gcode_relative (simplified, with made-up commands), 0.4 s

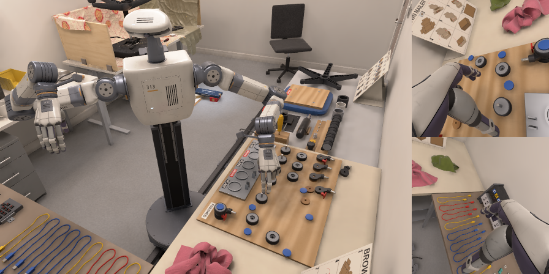R 379 -364 416, 0 0 -100, 100 0 0, 96, tips 15 -12 123, 21 106 124, 4 106 125, -13 107 122, -28 104 102. L 486 318 127, 0 -2 -100, -98 21 0, 96, tips 15 12 123, 23 -106 124, 6 -106 125, -10 -40 66, -21 -39 60. Base. Camera 1268 -71 959, -80 17 -58, 25 97 -5

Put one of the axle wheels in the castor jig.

T2 G91 G1 X-4.5 Y2.1 Z0.0 A0.7 B-0.3 C-0.8 S96.0
